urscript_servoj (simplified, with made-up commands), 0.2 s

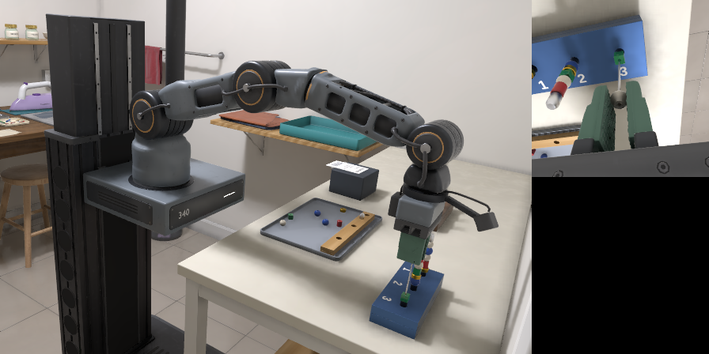R joints 4 64 39 0 77 -4, 689 -45 137, -1 0 -100, 0 -100 0, 15. Torso joints 495. Base. Camera 829 -760 477, -50 81 -32, 84 54 8
servoj([0.0720, 1.1118, 0.6871, -0.0007, 1.3494, -0.0694])
rq_move(215)
set_torso([0.495])
set_base([0.000, 0.000, 0.0000])

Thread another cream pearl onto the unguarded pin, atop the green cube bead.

servoj([0.0719, 1.1176, 0.6942, -0.0006, 1.3370, -0.0693])
rq_move(229)
set_base([0.000, 0.000, -0.0003])
